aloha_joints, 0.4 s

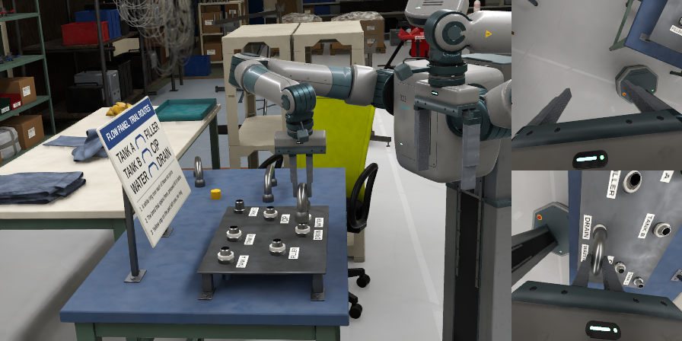R joints 102 15 -95 113 -75 92 34, 461 -21 163, -8 -15 -99, 88 -47 0, 25. L joints 2 117 12 106 120 -95 20, 422 531 350, 0 0 -100, 0 -100 0, 128. Torso joints 698. Base. Camera 1170 1549 725, -33 -90 -28, -93 36 -5
[0.038, 2.047, 0.209, 1.859, 2.098, -1.651, 0.353, 1.00, 1.781, 0.265, -1.654, 1.969, -1.303, 1.611, 0.599, 0.19, 0.698, 0.000, 0.000, 0.000]

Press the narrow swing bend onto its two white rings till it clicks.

[0.033, 2.049, 0.210, 1.857, 2.099, -1.649, 0.352, 1.00, 1.737, 0.261, -1.685, 1.973, -1.358, 1.584, 0.604, 0.00, 0.698, 0.000, 0.000, 0.000]
